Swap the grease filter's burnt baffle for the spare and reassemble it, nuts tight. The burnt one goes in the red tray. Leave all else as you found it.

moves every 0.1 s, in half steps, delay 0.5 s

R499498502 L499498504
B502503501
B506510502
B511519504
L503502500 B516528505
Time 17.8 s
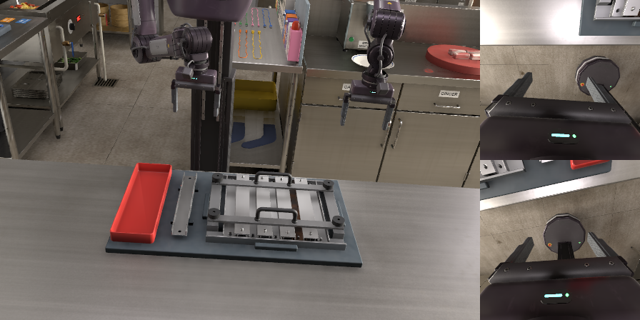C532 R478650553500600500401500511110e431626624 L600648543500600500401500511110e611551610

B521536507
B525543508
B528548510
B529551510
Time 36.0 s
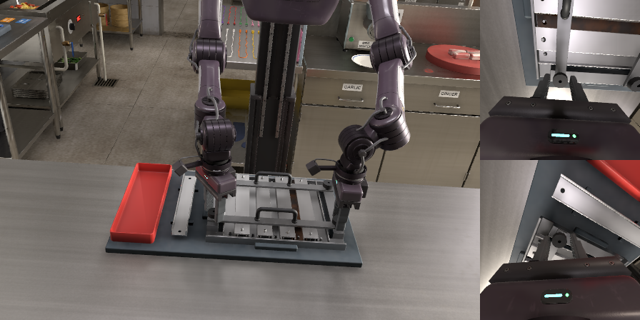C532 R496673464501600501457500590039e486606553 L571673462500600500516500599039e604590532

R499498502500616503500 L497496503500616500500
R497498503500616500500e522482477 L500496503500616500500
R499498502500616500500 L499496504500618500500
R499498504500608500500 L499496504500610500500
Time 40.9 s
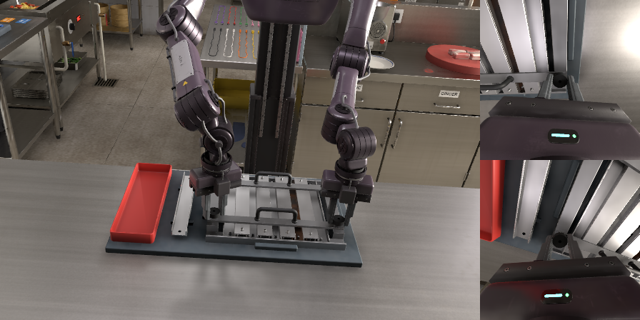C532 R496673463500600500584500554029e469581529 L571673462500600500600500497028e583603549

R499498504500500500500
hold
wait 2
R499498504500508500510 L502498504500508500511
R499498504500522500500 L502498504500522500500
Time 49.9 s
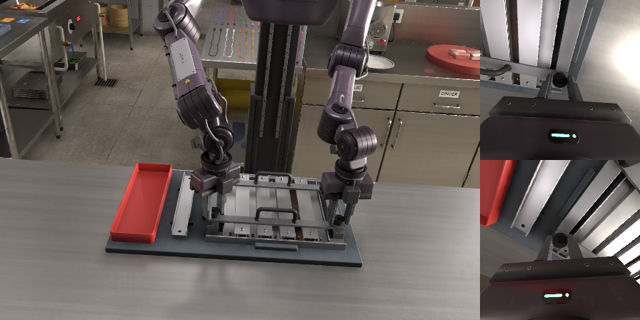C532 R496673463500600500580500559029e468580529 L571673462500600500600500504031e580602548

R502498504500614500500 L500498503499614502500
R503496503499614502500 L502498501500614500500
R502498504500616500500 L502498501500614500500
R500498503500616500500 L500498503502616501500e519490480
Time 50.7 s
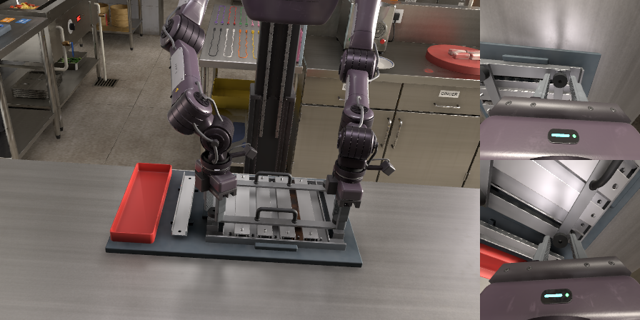C532 R496673463500600500546500411039e470588534 L571673462501600499487500401039e589606551

R502496504500614500500 L500498503500614500500e522472461
R500498503502614501500e527526527 L500498503502614501500
R500498503502614501500 L502496504502614501500
R502498504499614502500 L500498503500614500500
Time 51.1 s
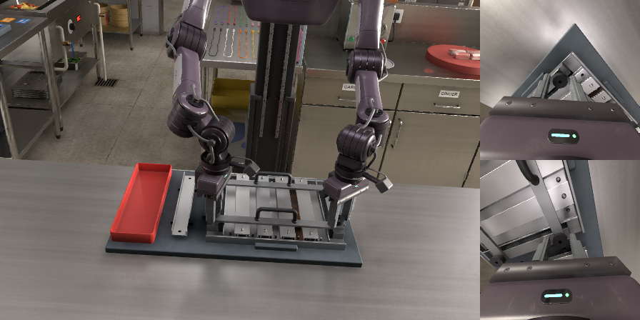C532 R496673463501600500460500408039e473593538 L571673462501600500415500447039e594604548

R500498503499614502500 L500498503500614500500
R500498503500614500500 L499496504500614500500
R502498501499614502500 L499496504500614500500
R499498502499614502500 L500498503500614500500
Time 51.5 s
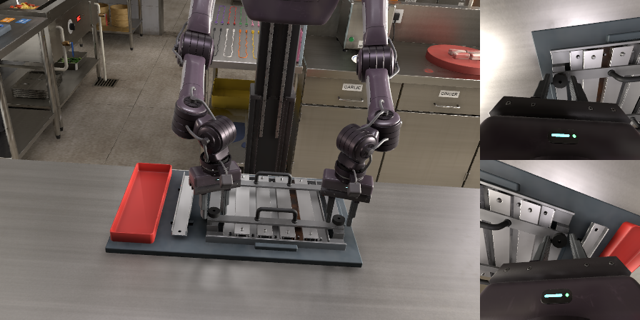C532 R496673463501600500407501463039e478599544 L571673462500600500402500521039e598600542

R499498502499614502500 L500498503500614500500
R497498503500614500500 L500496503500614500500
R500498503500614500500 L500496503500616500500
R500498503499614502500 L500498503500616500500
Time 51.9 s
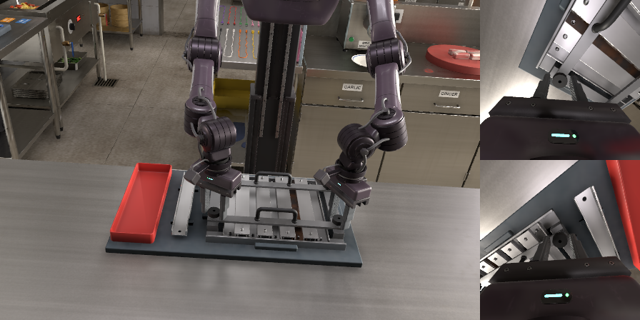C532 R496673463501600501418500557039e483604550 L571673462500600500465500593039e602593535

R500498503499614502500 L499498504500614500500
R500498503499606502500e513492487 L499496504500606500500
R499498502500566500500 L500496503499566502500
R499498502500522500500
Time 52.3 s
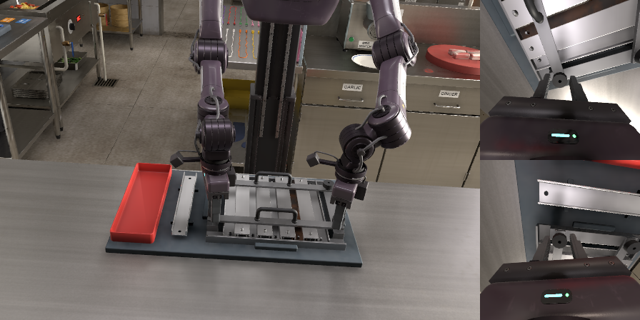C532 R496673464501600501481499598039e487606553 L571673462500600500540500592039e604588530

L499498504500504500500
hold
R497498503500500500500
R499498502500500500461 L497498503498498499461
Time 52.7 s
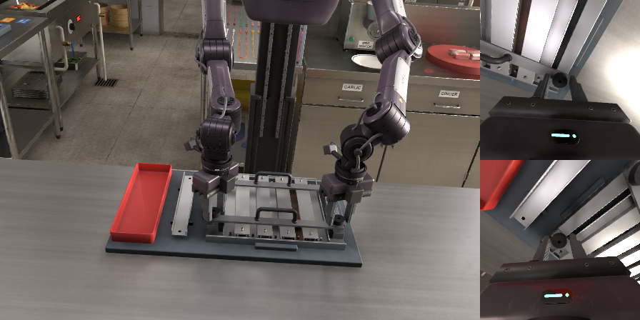C532 R496673464500600500567500575039e491606553 L571673462500600500597500524039e605583527

R499498502500494500500 L499498504498492499500
R500498503500480500500 L499498504500480500500
R499498504500442500500 L500498503500442500500
R500498503500404500500 L499498504499404502500
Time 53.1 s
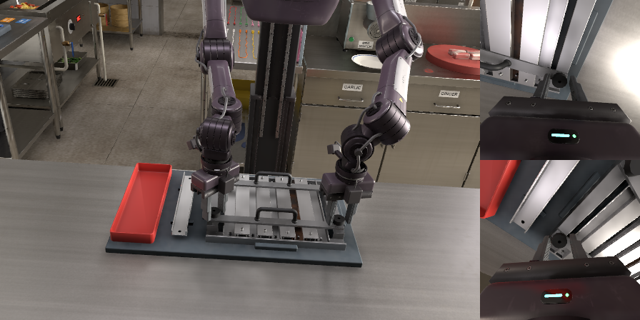C532 R496673463500600500569500572039e491605553 L572673462500600500598500520039e605583526

R499498504500388500500 L499498504499386502500
R499498504498384499500 L499498504500384500500
R499498504498384499500 L500498503499384502500
R499498504500384500500 L500498503499384502500e486522517
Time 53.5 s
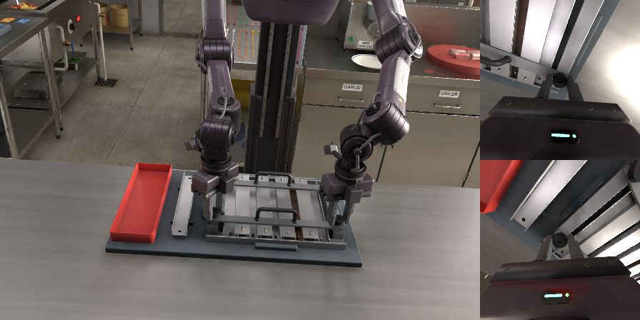C532 R496673463500600500560500580029e491605553 L571673462500600500595500532029e605583527

R500498503500386500500 L500498503499384502500
R500498503500386500500e476484472 L500498503499384502500
R499498504498386499500 L500498503499386502500
R499498504500384500500 L500498503499386502500
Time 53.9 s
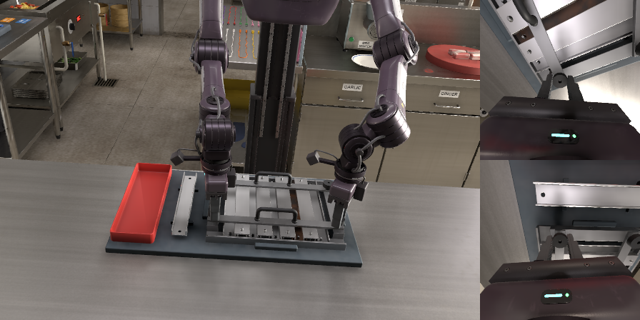C532 R496673463500600500479500598028e488606554 L571673462501600500538500592029e605587529

R500498503500384500500 L500498503499384502500
R500498503500386500500 L500496503499384502500
R500498503500386500500 L500496503499384502500
R499498504500386500500 L500496503500386500500
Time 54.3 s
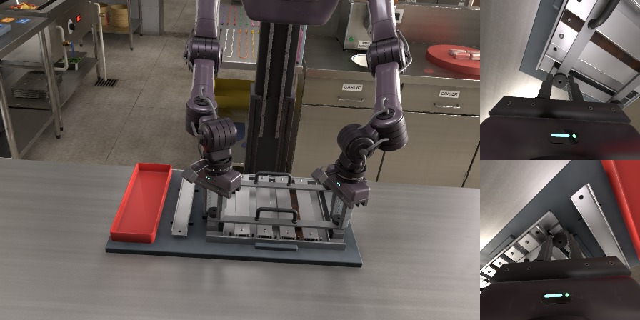C532 R496673463500600500411500546028e483604551 L571673462500600500452500588029e602593534

R499498504500386500500 L500496503500386500500
R499498504500386500500 L500496503499386502500
R500498503500386500500 L500496503499386502500
R499498504500384500500 L500496503500384500500
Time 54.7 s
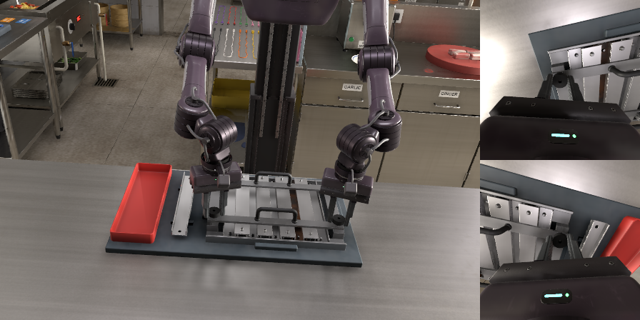C532 R496673463500600500408500460028e479600545 L571673462500600500402500519029e599599541

R499498504500384500500 L500496503499384502500
R499498504500386500500 L500496503499386502500
R499498504500386500500 L502496501500386500500
R500498503500386500500 L502498501498386499500
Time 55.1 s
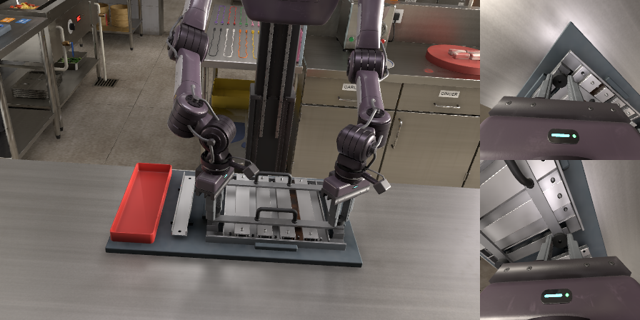C532 R496673463500600500472500404028e473594539 L571673462500600500423500436029e594604547

R500498503500386500500 L502498501498386499500
R500498503500386500500 L500498503500386500500e485490490
R500496503500384500500 L500496503500386500500
R500494503500384500500 L502494501500386500500
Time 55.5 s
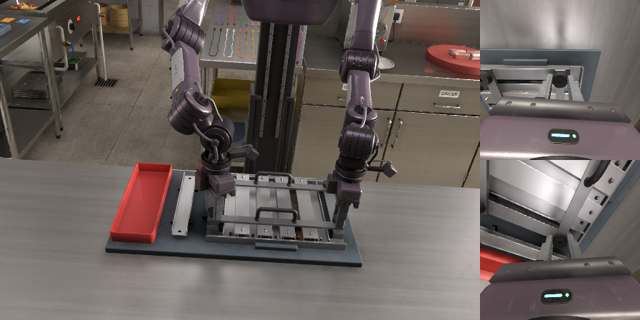C532 R496673463500600500557500418028e470589534 L571672462499600500501500400029e590606551

R500490503500386500500 L502490501500386500500
R500488503500394500500 L502488504501394498500
R500490503498434499500 L502492504501436498500
R501494506500476500500 L500496503498478499500
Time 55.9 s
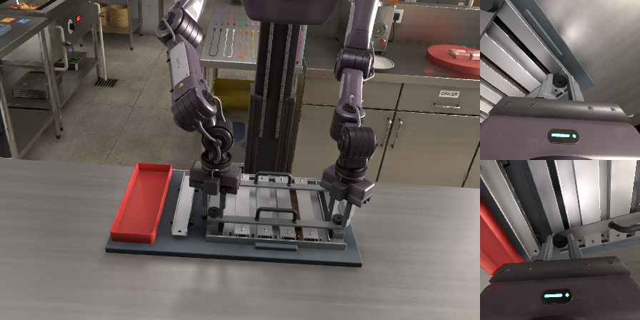C532 R496673463500600500600500491028e469584531 L571672462500600500578500438029e586605551

R501496506500496500500
hold
R500498503
hold
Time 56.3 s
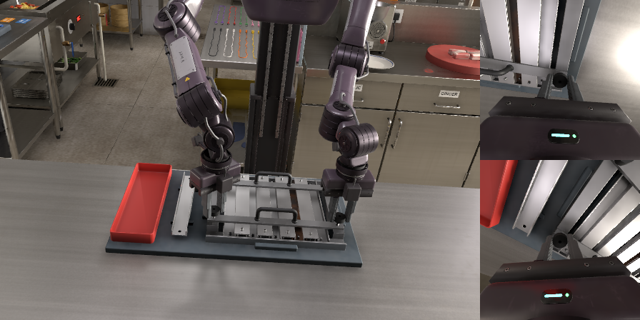C532 R496671463500600500579500561028e468579529 L571671462499600500600501507029e581602548

hold
hold
hold
R502498504 L502498501
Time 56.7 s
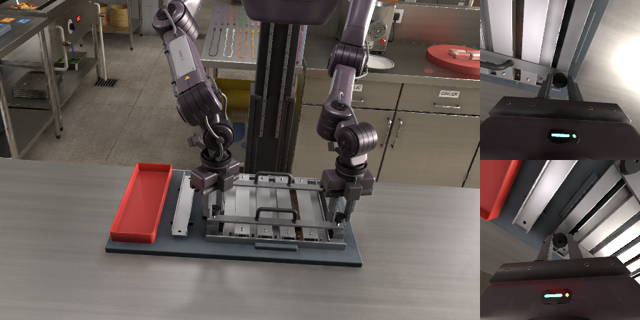C532 R496671463500600500572500569028e467579529 L571671462500600499599500517029e580602548

hold
L502498501
L502498501500500500500
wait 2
R500498503500548500500 L502498501500540500500
R500496503500598500500 L502498501500582500500
R502498504500612500500 L504498501500596500500
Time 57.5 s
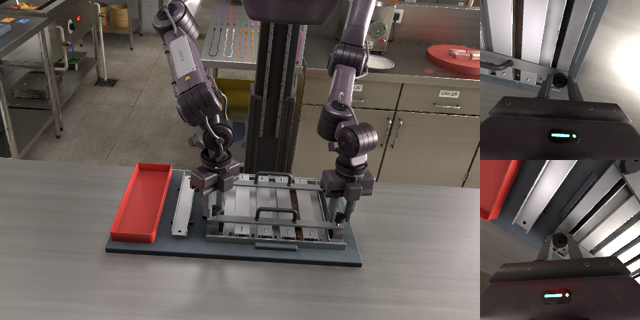C532 R496671463500600500572500569028e467579528 L571671462500600499599500517029e580602548

R502498504500612500500 L504498501497598500500
R502498504500614500500e515520510 L502498501497596500500
R502498504502614501500 L502498501500596500500
R502498504502614501500 L504498501500598500500
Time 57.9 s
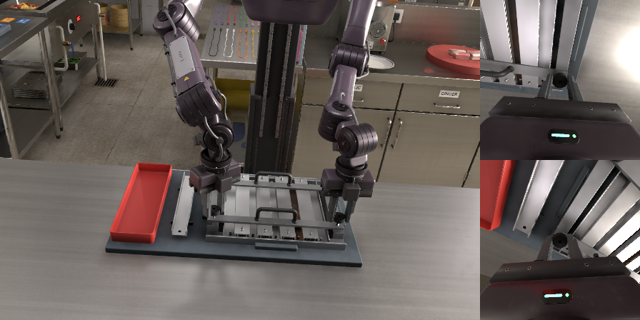C532 R496671463501600500587499549028e467579529 L571671462500600500600500496029e581602548

R500498503499614502500 L504498501499598502500
R502498504499614502500 L503498503499596502500
R502496504500612500500 L502496501498596499500
R502486504500612500500 L503488503498596499500
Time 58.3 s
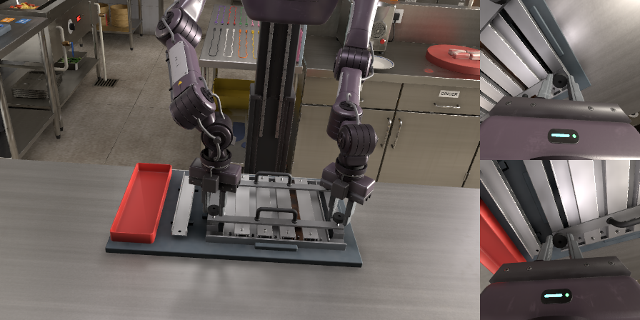C532 R496671463501600500594499465028e468584531 L571671462500600500571500430029e585604550

R501478508500614500500 L502478507500596500500
R502484523500614500500 L501484524500596500500
R501496540500614500500e517548545 L501498543500594500500
R498512556500614500500e521558562 L502516557500594500500e515516526
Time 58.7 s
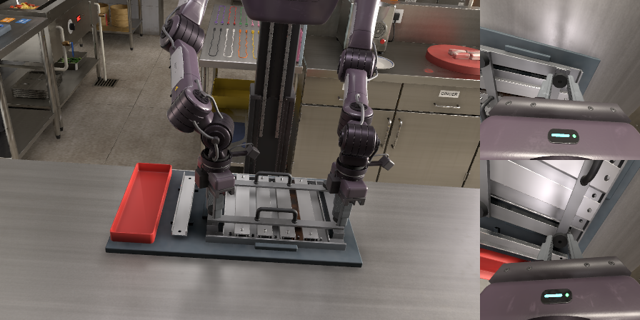C532 R496671463500600500533500406028e470588534 L571671462500600500505500400029e588605551

R498526558500614500500 L501528558500596500500
R501532540500614500500 L501532540503596500500
R500528518500604500500 L500530518503588500500
R499516504500564500500 L502516504500554500500
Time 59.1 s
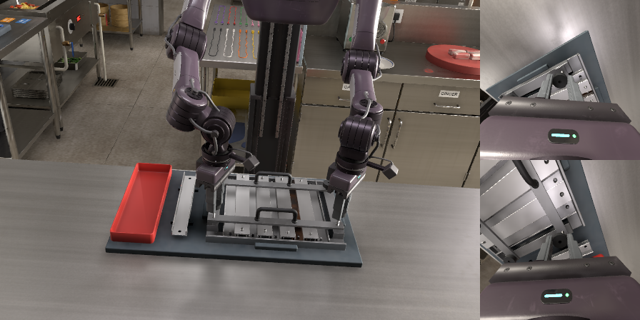C532 R497668466500600500449500414028e472594539 L571668465500600499436500423029e591606553

R500504500500522500500 L500504500500518500500
hold
hold
R500500503500498500516 L500500503500498500515
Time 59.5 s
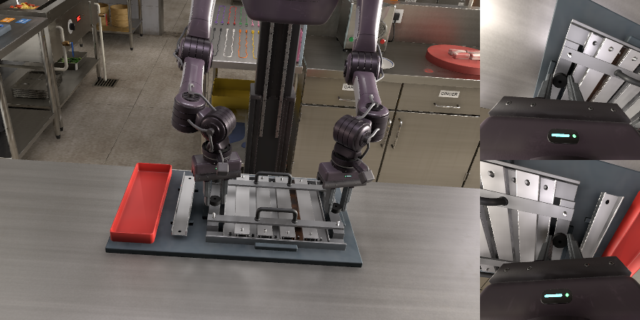C532 R496674476500600500401500483028e477606554 L572674475500600500401500486029e595610558

hold
hold
hold
hold
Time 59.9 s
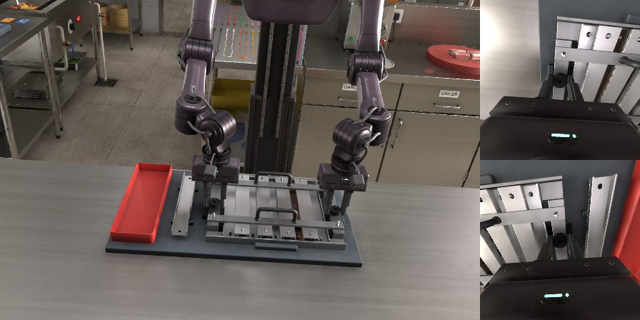C532 R496675476500600500400500502028e478607557 L572675474500600500400500502029e597609557

R500498503
R501496506 L499496504
R500494518 L500494518
R502490535 L501490537
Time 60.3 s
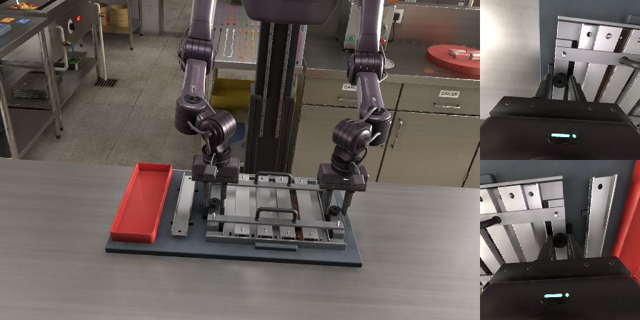C532 R496675476500600500400500502028e478607557 L572675475500600500400500501035e597609557

R504486561 L500486562
R504482583 L498484584
R502484592 L499486592
R501490587 L499490585
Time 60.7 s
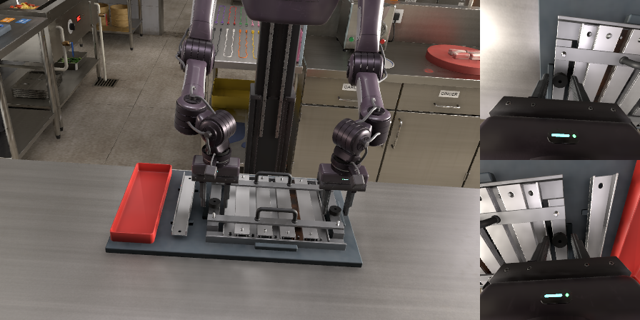C532 R496676476500600500400500502044e478608557 L572675475500600500400500501044e597609557

R501502561 L499502561
R500512534 L500514534
R500512513 L501512511
hold
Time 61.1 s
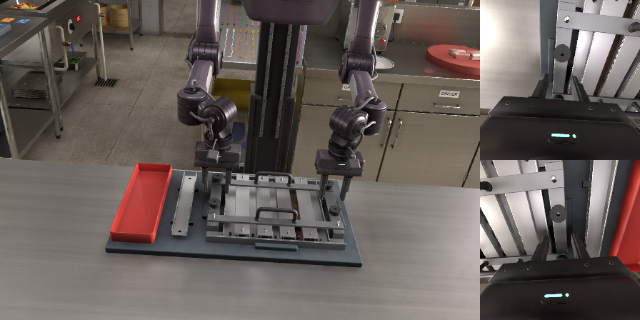C532 R497672491501600500400501502044e483613569 L572673490500600500400500501044e595614570

hold
L499498504
R501498506500506500500 L499498504500508500500
R500498503500544500500 L500498503500546500500
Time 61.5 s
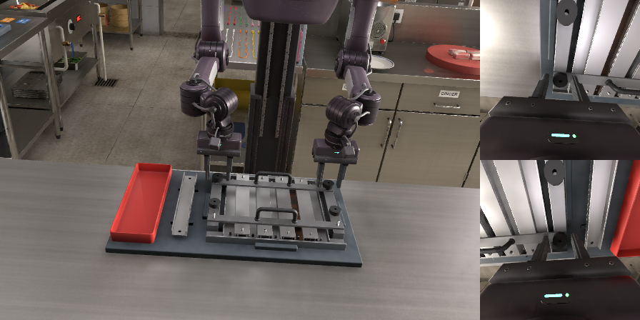C532 R497673503500600500400500502044e487615582 L572673501500600500400500501044e594616583

R499498502500584500500 L499498502500584500500
R499498502500598500500 L499498502500604500500
R500498503499596502500 L500498500500612500500e497498479
R500498503499594502500 L502498501500614500500e497498487
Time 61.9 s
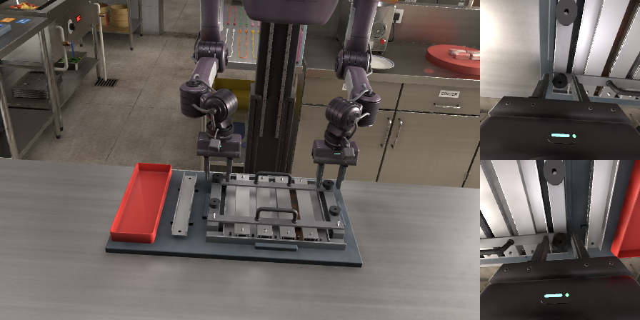C532 R497674502500600500400500502044e487615582 L572674501500600500400500502044e595616583

R502498501500594500500 L500498503500616500500e498498493
R500498503500594500500 L500498503500616500500e500500497
R502498501500594500500 L500500503500614500500e501500496
R499500502499594502500 L500500503500614500500e502500494
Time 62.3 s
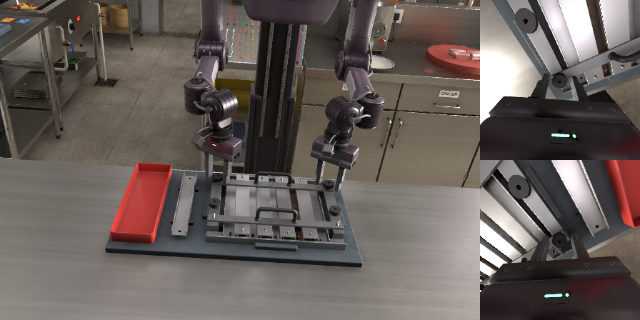C532 R497673503500600500419500559044e487616586 L572674501500600500421500562044e594615580

R499500502499594502500 L500498500500616500500e503500497
R499498502498594499500 L500498500498614499500e501500498
R502498501498594499500 L500498503498614499500e501500498
R502500501500596500500 L500498503500616500500e503500497
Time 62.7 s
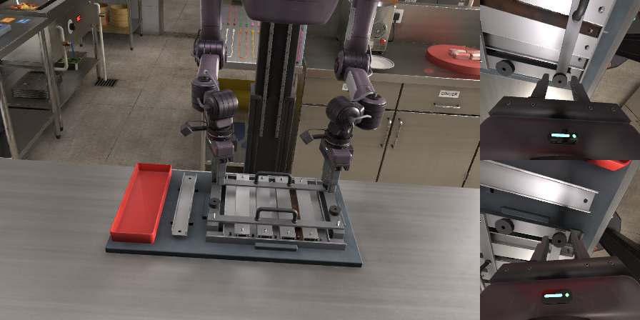C532 R497673503500600501479499598044e486616590 L572674501500600500498500600044e593615579

R500498503502594501500 L500498503500616500500e501498496
R500498503500594500500 L502500501500616500500e501500496
R500500500499594502500e493500481 L502500501500614500500e503500497
R499500502499594502500e492500465 L499498502500614500500e501498496
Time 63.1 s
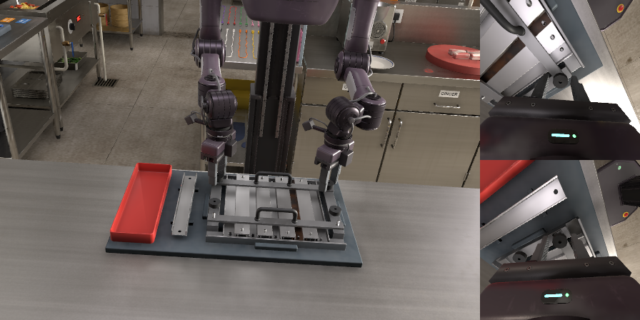C532 R497673503501600500550500587044e485616592 L572674501500600500575500566044e594615579

R499498504502596501500 L499498502500608500500
R499498504502566501500 L500498503500566500500
R499500502499522502500 L502498501500522500500
hold
